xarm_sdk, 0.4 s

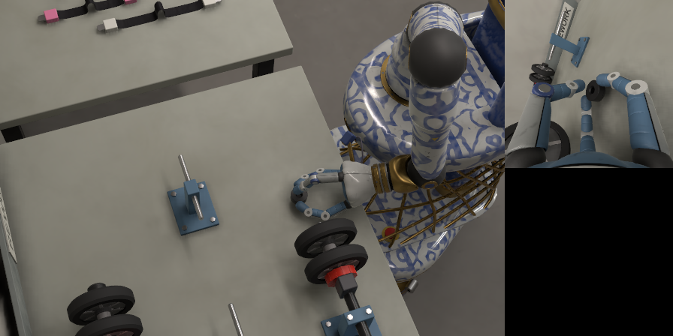R 407 169 36, 90 -29 -32, -30 10 -95, 25, tips 0 -15 143, 23 8 145, -22 7 145. Base. Camera 810 806 1537, -20 -43 -88, -93 37 3
arm.set_servo_cartesian([406.6, 169.4, 36.5, -108.5, 0.2, -107.8])
arm.set_gripper_position(152)
arm.move_thumb(0.0, -15.0, 142.7)
arm.move_index(22.8, 8.4, 145.0)
arm.move_middle(-21.6, 7.1, 145.1)
base.move(0.0, 0.0, 0.0)

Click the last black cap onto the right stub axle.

arm.set_servo_cartesian([408.1, 168.5, 36.3, -115.6, -0.1, -107.9])
arm.set_gripper_position(63)
arm.move_thumb(0.0, -14.4, 142.1)
arm.move_index(9.9, 5.7, 140.3)
arm.move_middle(-8.8, 5.2, 140.6)
base.move(0.1, 0.0, 0.0)
